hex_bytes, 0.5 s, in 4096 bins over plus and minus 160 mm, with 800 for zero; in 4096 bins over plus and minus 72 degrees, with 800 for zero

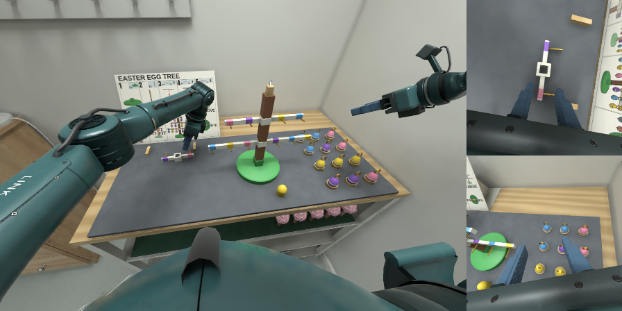R 389 225 429, -34 67 66, 89 -1 46, 56. L -185 393 468, -42 90 -6, -13 1 99, 34. Base. Camera 1339, 0 70 72, 100 0 0

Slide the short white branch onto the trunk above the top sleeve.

7C48747E17BF8068517CA73C8048628387FF7A1B09800800800
